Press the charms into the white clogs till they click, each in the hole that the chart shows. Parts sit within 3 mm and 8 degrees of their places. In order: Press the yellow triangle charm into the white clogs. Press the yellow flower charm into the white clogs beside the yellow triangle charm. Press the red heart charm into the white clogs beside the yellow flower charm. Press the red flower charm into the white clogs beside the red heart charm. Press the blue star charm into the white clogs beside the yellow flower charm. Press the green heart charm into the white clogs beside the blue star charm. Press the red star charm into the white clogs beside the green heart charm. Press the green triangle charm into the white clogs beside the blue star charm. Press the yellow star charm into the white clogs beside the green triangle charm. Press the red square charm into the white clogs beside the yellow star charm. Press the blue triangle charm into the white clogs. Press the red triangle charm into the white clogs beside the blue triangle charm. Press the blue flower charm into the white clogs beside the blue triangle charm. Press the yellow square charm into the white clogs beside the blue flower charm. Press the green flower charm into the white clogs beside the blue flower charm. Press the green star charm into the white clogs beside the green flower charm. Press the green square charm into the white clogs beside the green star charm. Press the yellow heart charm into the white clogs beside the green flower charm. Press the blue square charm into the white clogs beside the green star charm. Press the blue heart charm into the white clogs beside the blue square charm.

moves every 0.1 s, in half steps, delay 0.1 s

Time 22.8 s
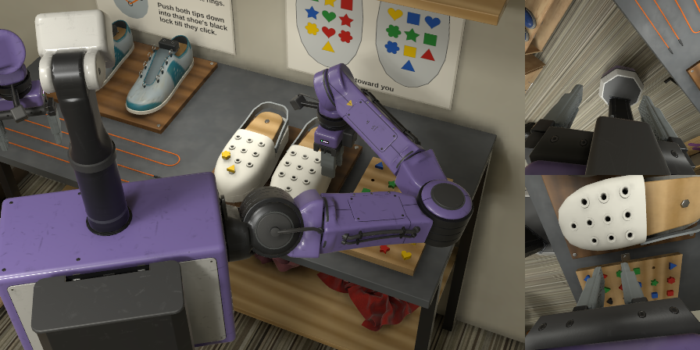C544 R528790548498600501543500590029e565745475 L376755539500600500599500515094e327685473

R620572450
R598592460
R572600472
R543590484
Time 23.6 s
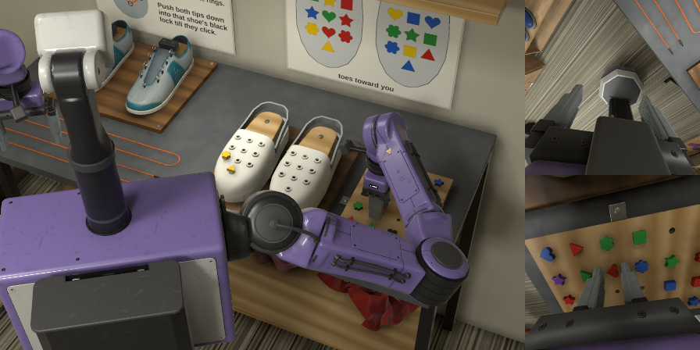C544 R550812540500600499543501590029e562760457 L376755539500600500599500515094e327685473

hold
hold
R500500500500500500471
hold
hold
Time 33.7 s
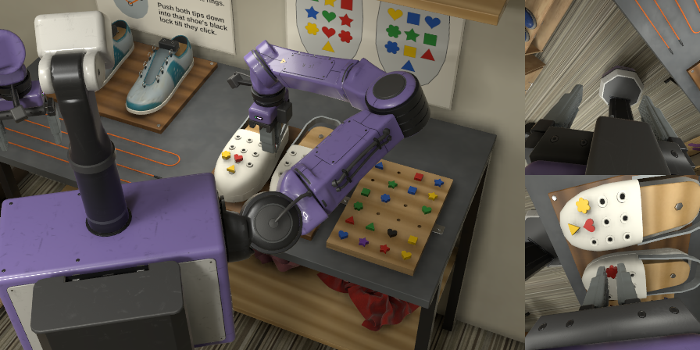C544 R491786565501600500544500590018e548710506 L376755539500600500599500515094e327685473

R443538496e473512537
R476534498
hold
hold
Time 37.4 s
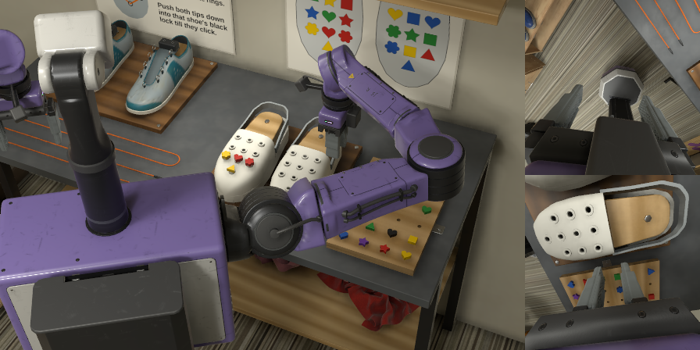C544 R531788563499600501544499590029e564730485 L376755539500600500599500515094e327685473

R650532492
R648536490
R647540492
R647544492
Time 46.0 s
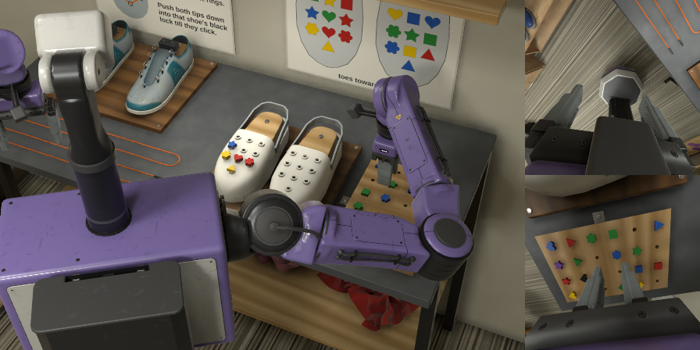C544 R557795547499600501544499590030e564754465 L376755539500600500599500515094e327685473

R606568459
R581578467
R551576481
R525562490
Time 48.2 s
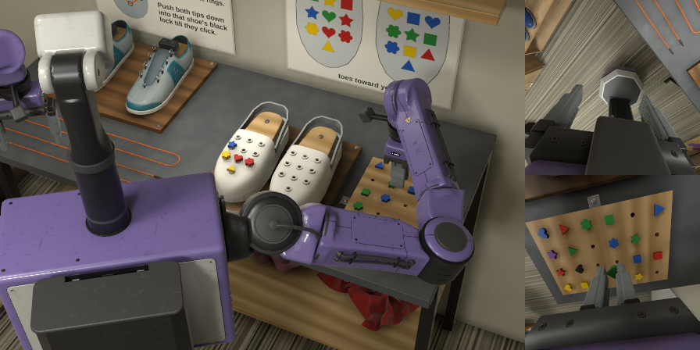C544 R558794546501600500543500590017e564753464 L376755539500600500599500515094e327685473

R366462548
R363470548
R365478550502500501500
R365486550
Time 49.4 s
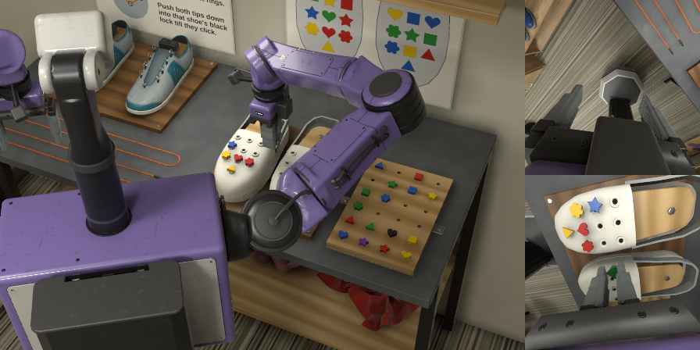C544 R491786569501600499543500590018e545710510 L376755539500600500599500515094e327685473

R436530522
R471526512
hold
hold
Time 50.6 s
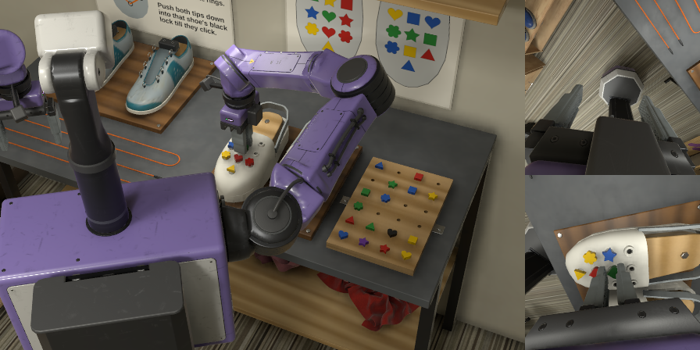C544 R478794574500600500544500590018e535712519 L376755539500600500599500515094e327685473

R500506500
R500496500
R500494500
R500492500
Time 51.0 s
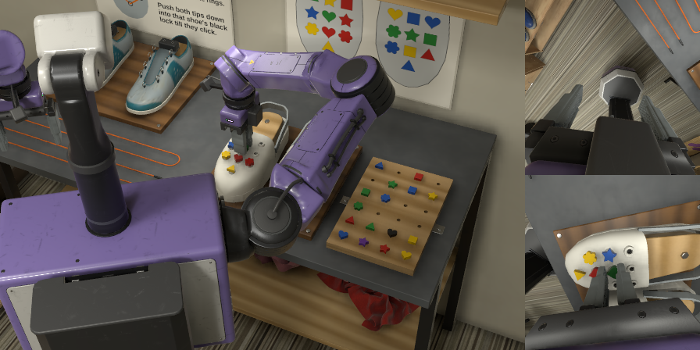C544 R478794574500600500544500590018e535712519 L376756539500600500599500515094e327685473

hold
hold
hold
R500492500500500500512
hold
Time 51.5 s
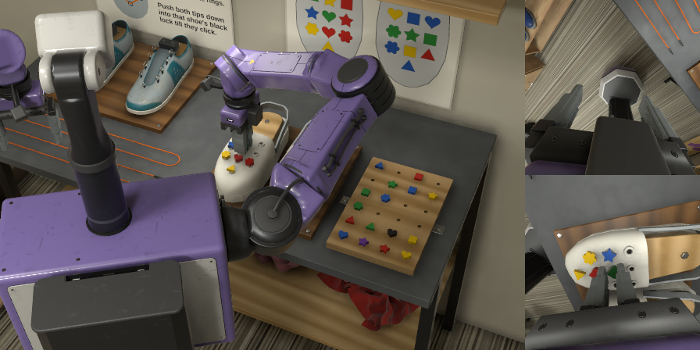C544 R478794574500600500544500590017e535712519 L376755540500600500599500515094e327685473

hold
hold
R501500498
R507484492
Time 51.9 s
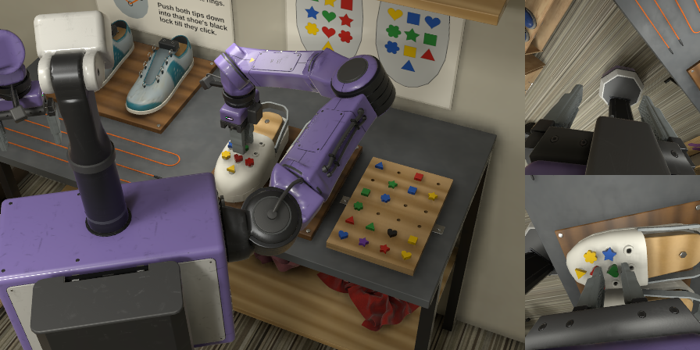C544 R478793574500600500544500590029e535711519 L376755539500600500599500515094e327685473

R517468483
R545464463
R573474439
R596488419
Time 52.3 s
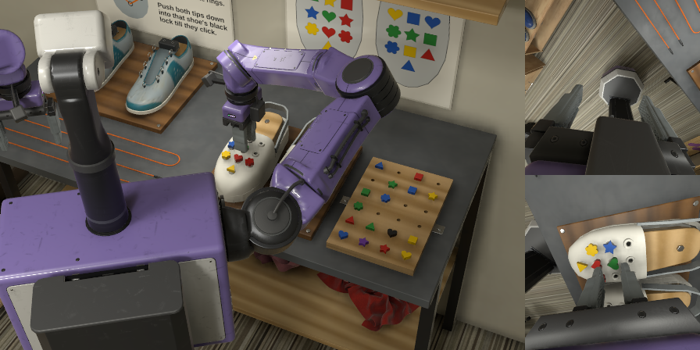C544 R480790572500600500544500590029e538710516 L376756540500600500599500515094e327685473

R605496411
R608500408
R605500408
R602502409
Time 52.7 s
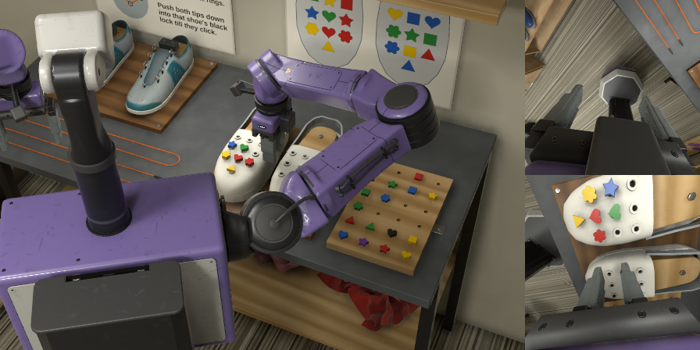C544 R497788559499600501544500590029e554715500 L376755539500600500599500515094e327685473

R601502410e553680371
R601506410e524690371
R604510410
R607518407
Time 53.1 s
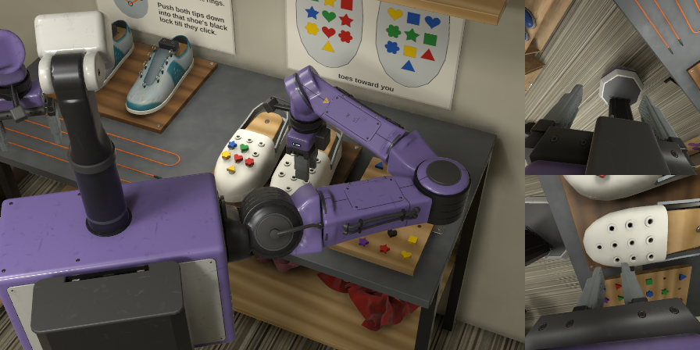C544 R513788545499600501543500590029e565741478 L376755539500600500599500515094e327685473

R607526407
R605536408
R605544411
R603552414
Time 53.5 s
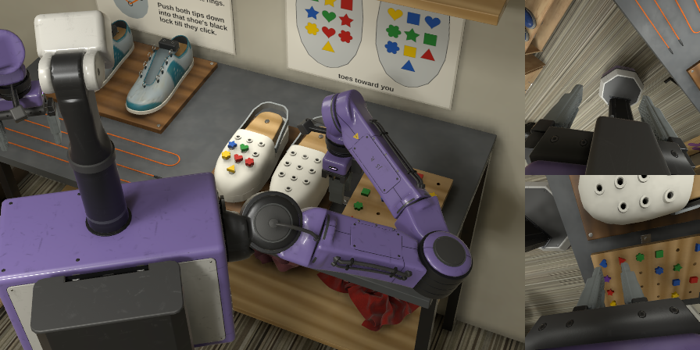C544 R530791531498600501543500590029e562758455 L376755539500600500599500515094e327685473

R596562419
R579574433
R557584452
R535578472
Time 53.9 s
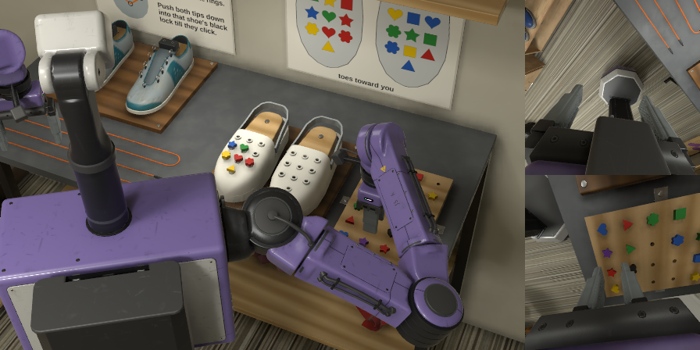C544 R546801518499600501544500590029e555762436 L376755539500600500599500515094e327685473

R516562487
R507536495
R501516498
hold
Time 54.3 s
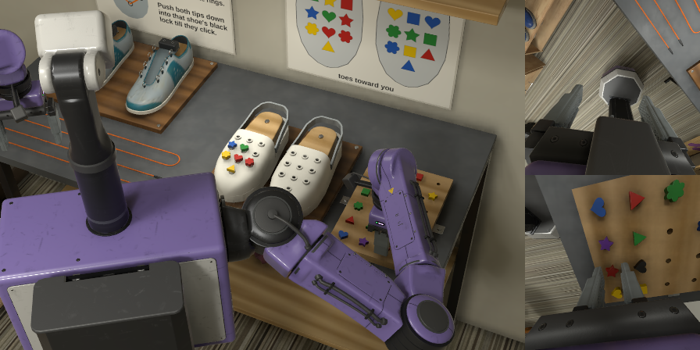C544 R550812514500600500543500590029e551764431 L376755539500600500599500515094e327685473

hold
R500500500500500500471
hold
hold
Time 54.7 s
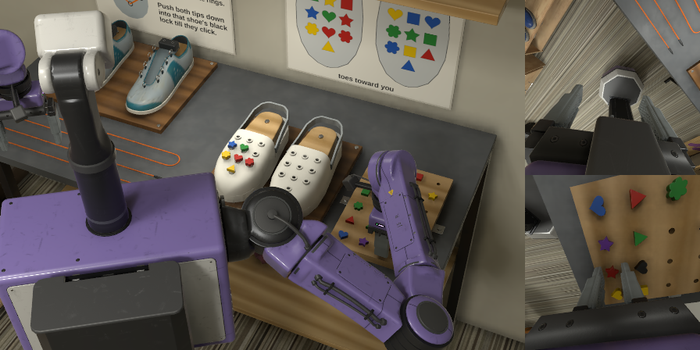C544 R551813514500600500544500590020e551765431 L376755539500600500599500515094e327685473

hold
R500496500
R500478500
R496452502
R480424517
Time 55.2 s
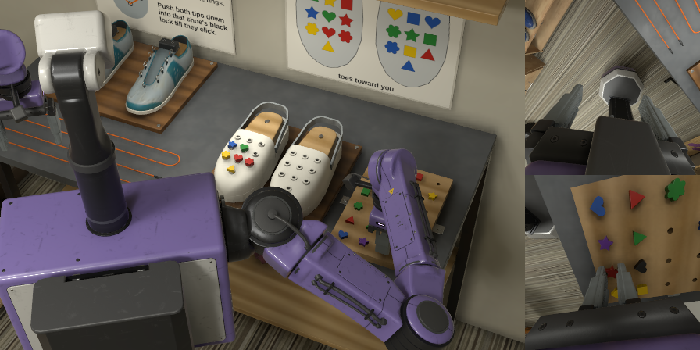C544 R551811514500600500544500590019e551764431 L376755539500600500599500515094e327685473

R459408536
R433410559
R416422573501500498500
R407436584
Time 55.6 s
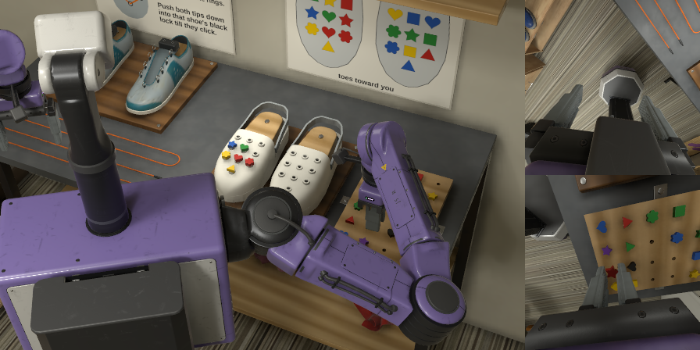C544 R544797520500600500544500590019e557760437 L376755539500600500599500515094e327685473

R402446587
R398456591
R395466592
R394478596504498501500
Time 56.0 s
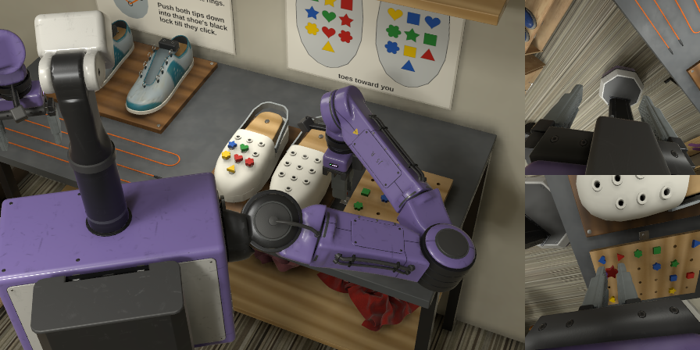C544 R527788534501600500543499590019e564754459 L376755539500600500599500515094e327685473

R395488594504500501500
R397494596504500501500
R395498594504502501500
R394500596
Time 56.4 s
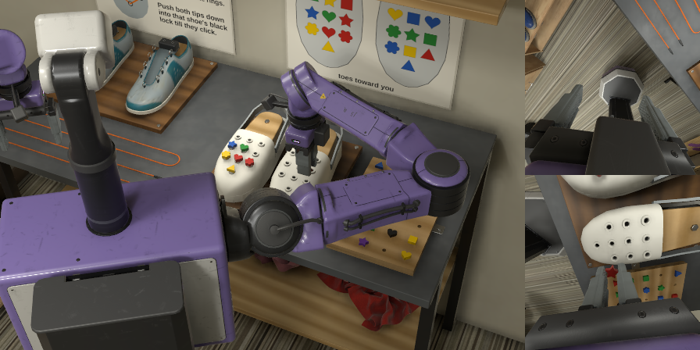C544 R510786549503600501543498590019e564734482 L376755539500600500599500515094e327685473

R391502596
R393504593505500504500
R400510585
R424522564
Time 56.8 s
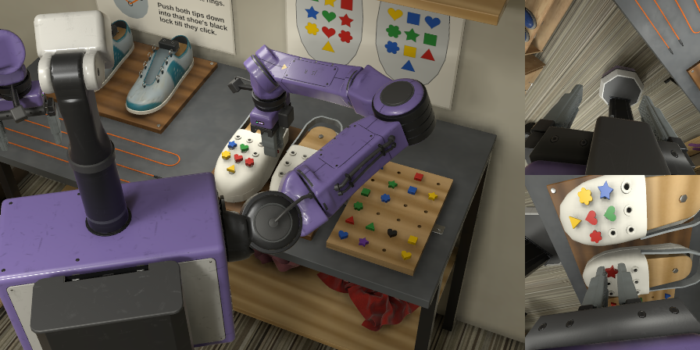C544 R493786564503600502544497590019e551713503 L376756540500600500599500515094e327685473

R451530542
R477526520
hold
R500506503
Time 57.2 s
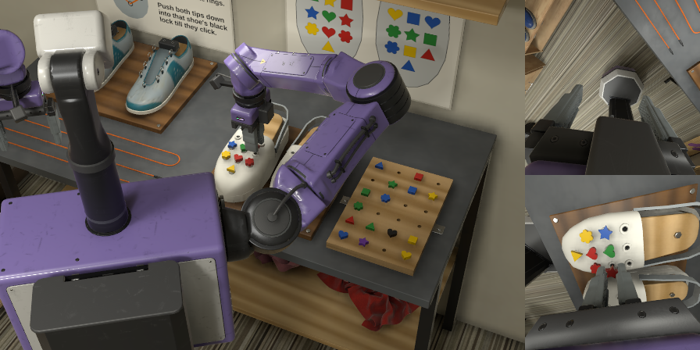C544 R484790571502600503543497590019e541711514 L376756540500600500599500515094e327685473

hold
hold
R500512500
R502522501
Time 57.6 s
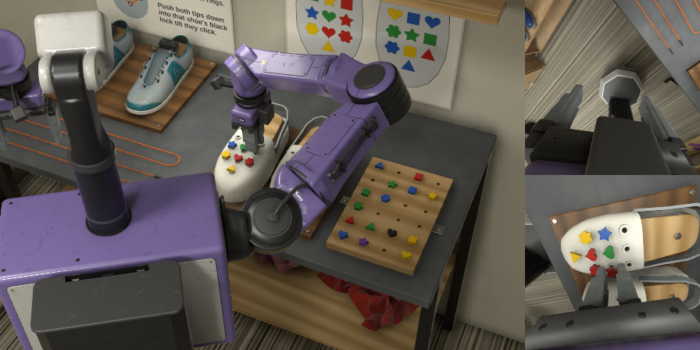C544 R484791571502600503543497590019e541711514 L376755539500600500599500515094e327685473

R502532501
R500532500
R500528500
R500520500
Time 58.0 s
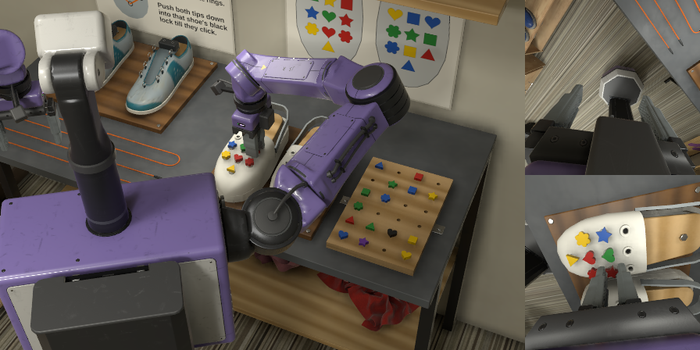C544 R484794571502600503544496590019e541712515 L376755539500600500599500515094e327685473

R500508500
R500498500
R500494500
hold
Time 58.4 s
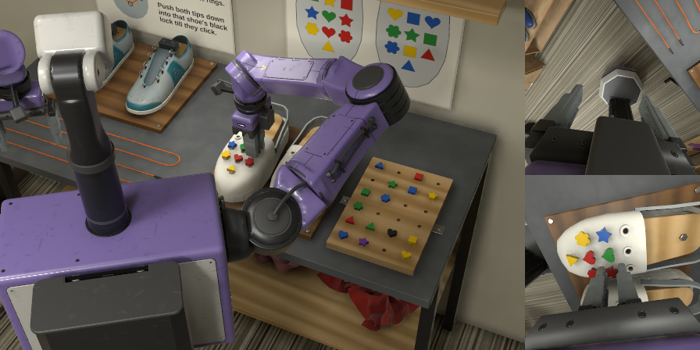C544 R484794571502600503544497590020e541712515 L376756539500600500599500515094e327685473

hold
hold
hold
R500494500500500500510
hold
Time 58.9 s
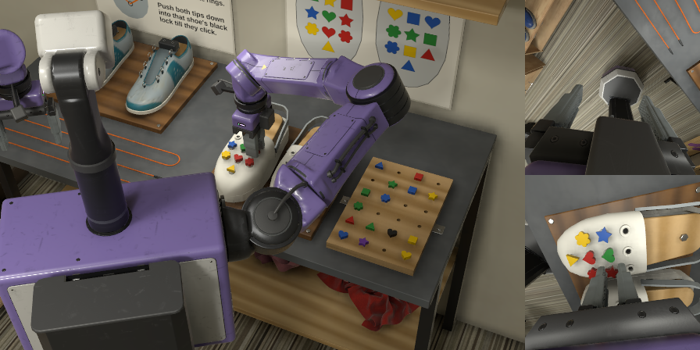C544 R484794571501600503544497590020e541712515 L376755540500600500599500515094e327685473

hold
hold
R501498498
R508484494
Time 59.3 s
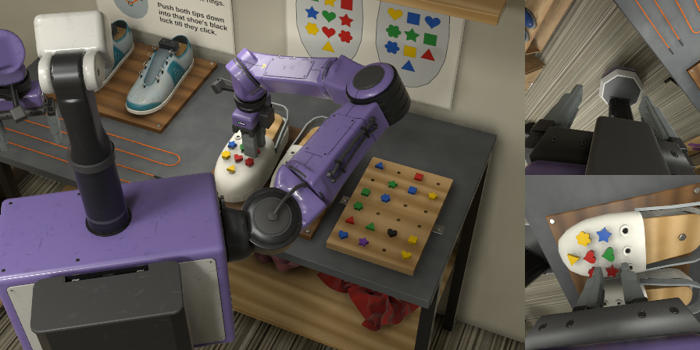C544 R484793571501600503544497590030e541712514 L376755539500600500599500515094e327685473

R522468484
R553466463
R584474443
R608488427
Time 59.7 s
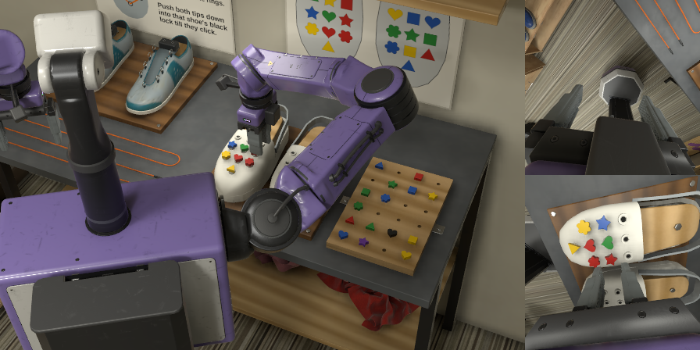C544 R489789568501600503543497590030e544711511 L376756540500600500599500515094e327685473

R617496419497500500500
R620500416
R617502416
R613506415496498499500e543686371
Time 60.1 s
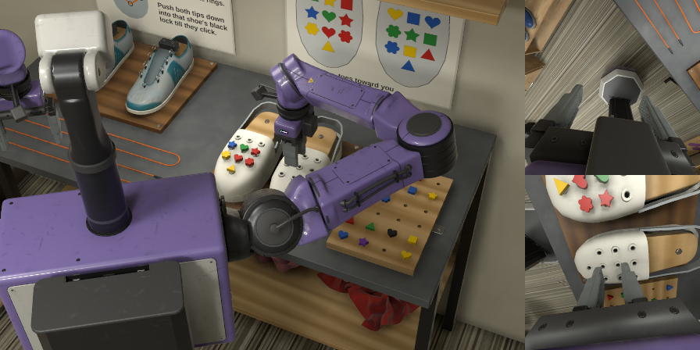C544 R509788556501600503544497590030e560721492 L376755539500600500599500515094e327685473

R610512415494498500500e515682376
R613524415494500500500
R614538416
R610558421
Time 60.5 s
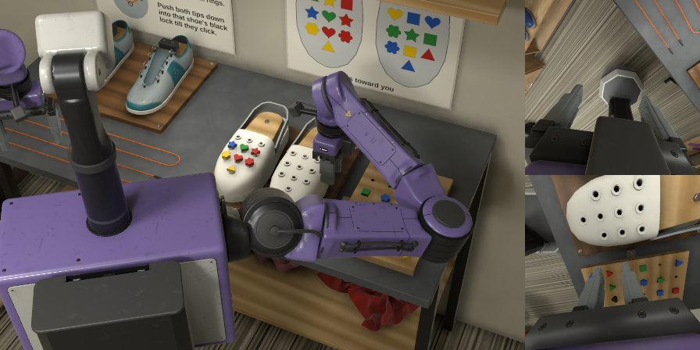C544 R527790543499600502542499591030e565750471 L376755539500600500599500515094e327685473

R601574429495502496500
R582590444
R559598459
R534588476
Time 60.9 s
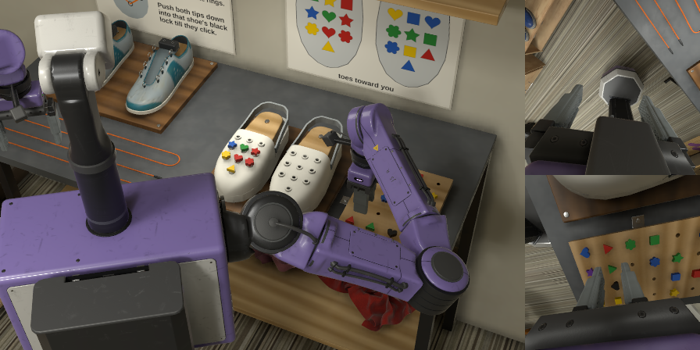C544 R542802532499600501543500590030e561761453 L376755539500600500599500515094e327685473

R515568489
R505540497
hold
hold
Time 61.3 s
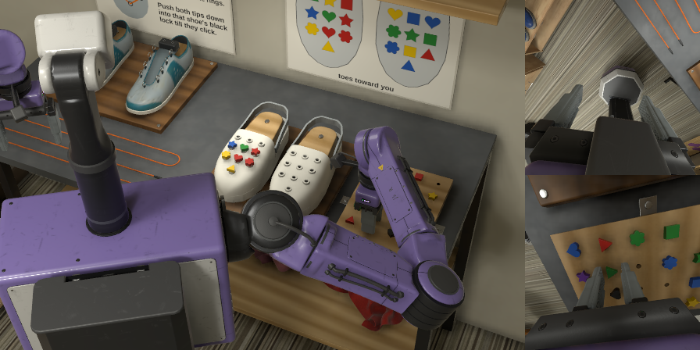C544 R545813530500600500543500590030e558764448 L376755539500600500599500515094e327685473

hold
hold
R500500500500500500471
hold
hold
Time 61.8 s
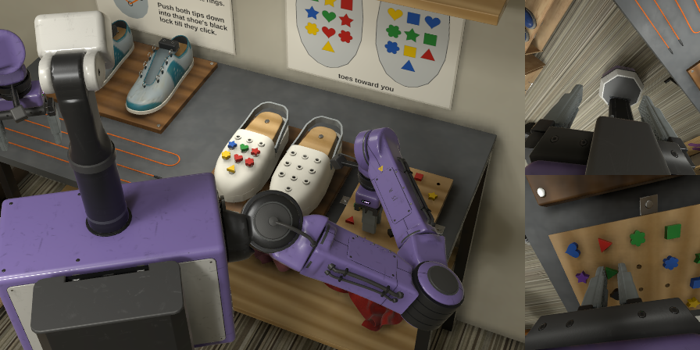C544 R545813530500600500543500590017e558764447 L376755539500600500599500515094e327685473

hold
R500486500
R500462500
R489432506e511482518
R472404521
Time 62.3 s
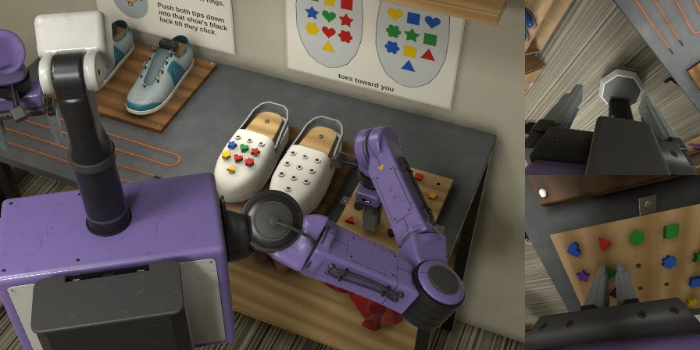C544 R545811530500600500543500590016e559764448 L376755539500600500599500515094e327685473

R450394539
R429400558
R410418571
R398438581
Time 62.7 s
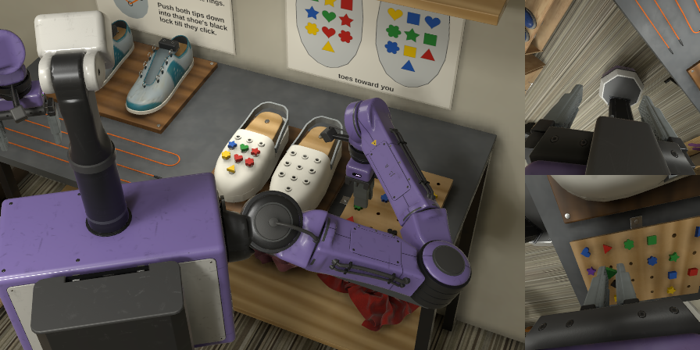C544 R539795535501600500543500590016e563758457 L376755539500600500599500515094e327685473

R392456586
R392472589
R390486590e478318624
R389494592e451324624
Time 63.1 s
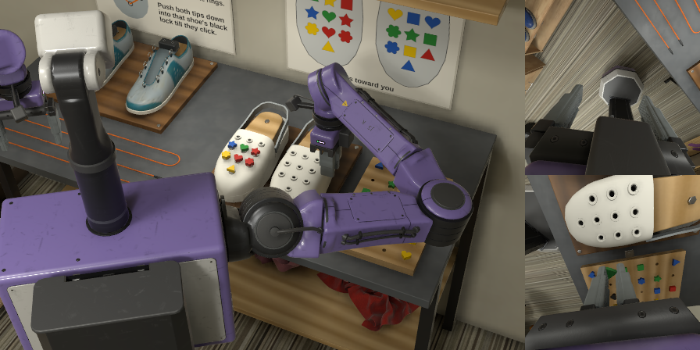C544 R522787548502600499543500590016e565741478 L376755539500600500599500515094e327685473

R384500592e427364627
R379502594e413406626
R379502594e405438619
R379502594e401462612
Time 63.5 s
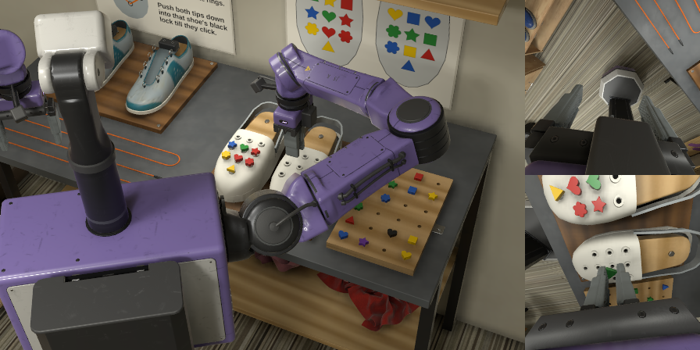C544 R504786563502600499544500590016e555715499 L376755539500600500599500515094e327685473

R382502591
R387506588
R404512575
R429522555
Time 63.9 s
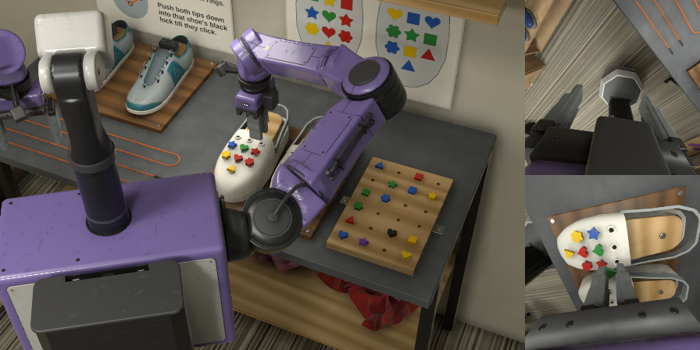C544 R484786577501600499543500590016e537709517 L376755539500600500599500515094e327685473

R458524533
R483518517
hold
R500502503
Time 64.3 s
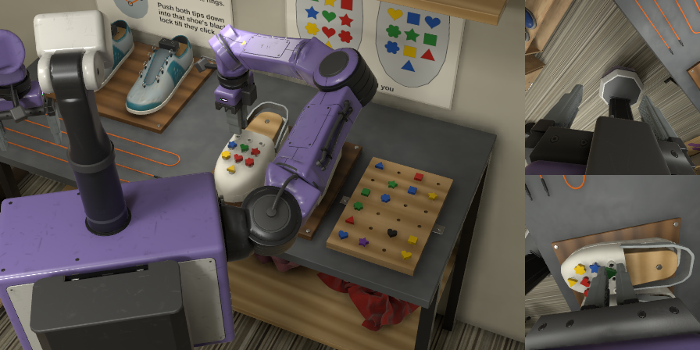C544 R475789584501600499543500590016e528711524 L376756540500600500599500515094e327685473

hold
hold
R500512500
R501522498
R501532498
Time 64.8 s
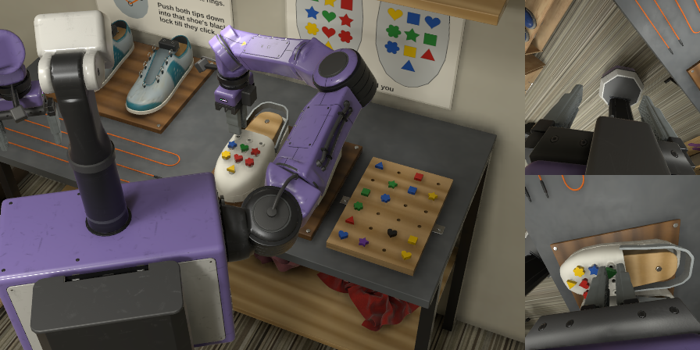C544 R475790585500600500543500590016e528711524 L376755539500600500599500515094e327685473

R500534500
R500526500
hold
R500508500
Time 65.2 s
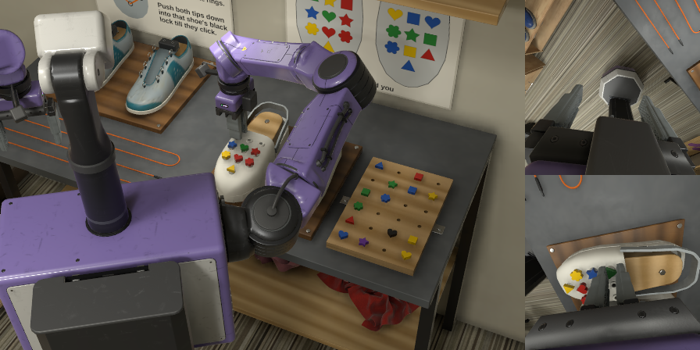C544 R475793584500600500544500590016e528713525 L376755539500600500599500515094e327685473

R500496500
R500494500
hold
hold
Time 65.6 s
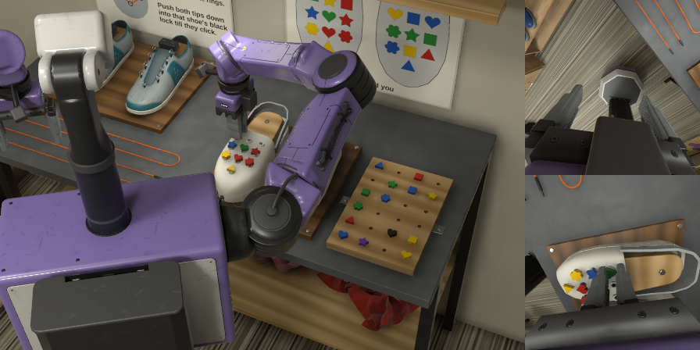C544 R475793585500600500543500590016e528713525 L376756540500600500599500515094e327685473

hold
R500494500
hold
R500494500500500500513
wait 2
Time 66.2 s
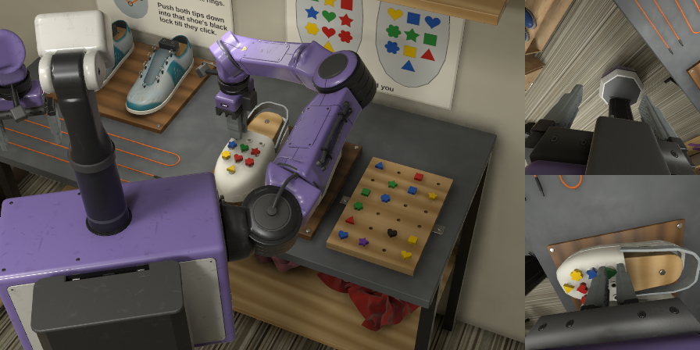C544 R475793585500600500543500590018e528713525 L376755540500600500599500515094e327685473

hold
R508494497
R519480493
R546472484
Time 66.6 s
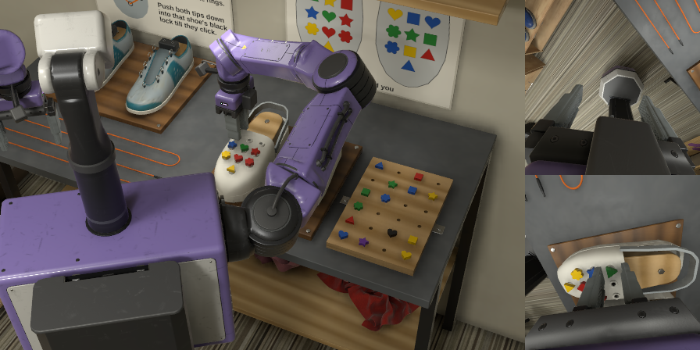C544 R475792585500600500543500590029e528712524 L376755539500600500599500515094e327685473

R582476473
R612486462
R630494456
R635498453
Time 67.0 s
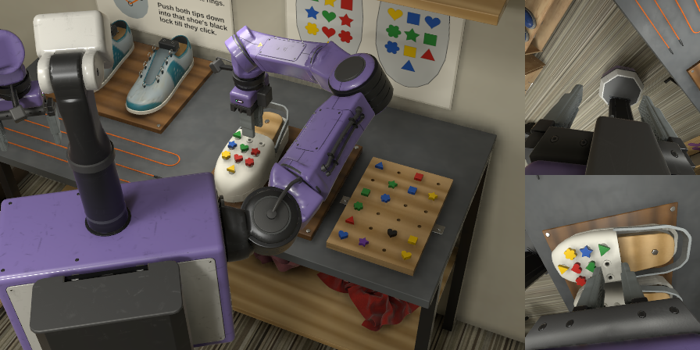C544 R485788581500600500543500590029e536711518 L376756539500600500599500515094e327685473

R635500453
R635500453
R635500453
R637502452
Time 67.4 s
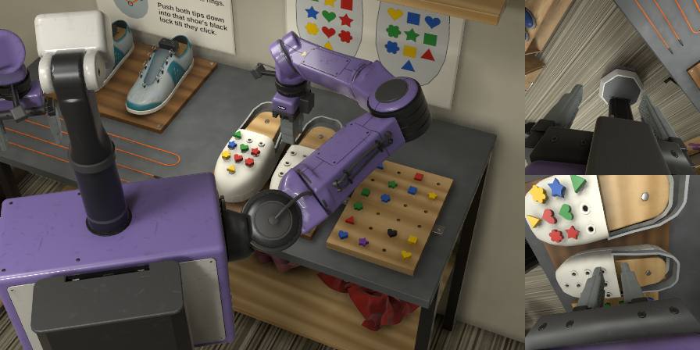C544 R508788574500600500543500590029e551714504 L376755539500600500599500515094e327685473

R637504452
R635510453
R634514455
R633522453
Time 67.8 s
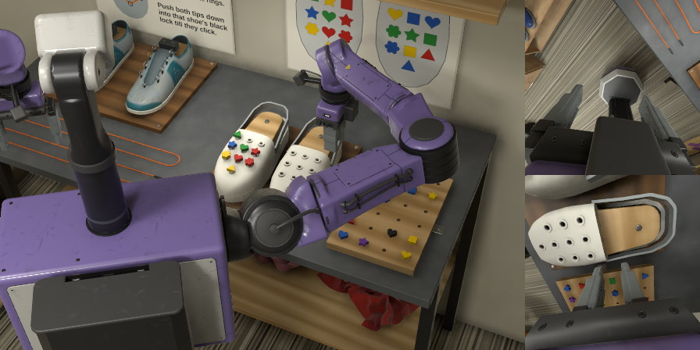C544 R530788567499600501543500590029e562725489 L376755539500600500599500515094e327685473

R633528453
R633536453
R633540453
R631546455
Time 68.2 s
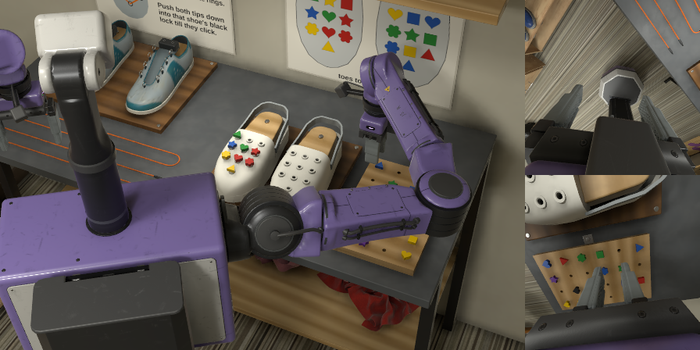C544 R552792560499600501543500590029e565744477 L376755539500600500599500515094e327685473

R629548455
R617560459
R597574467
R566578478
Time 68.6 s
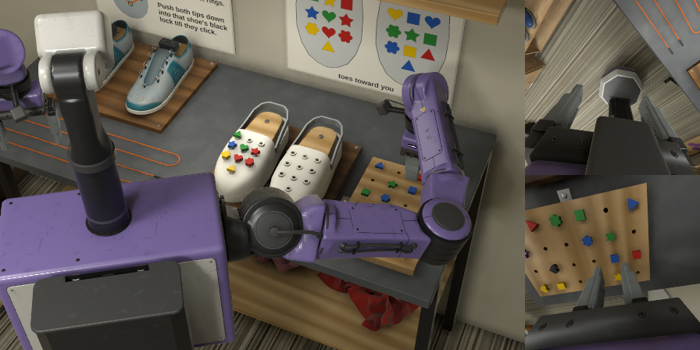C544 R572800554499600500543500590029e564752470 L376755539500600500599500515094e327685473

R536570489
R515550495
hold
R501510498
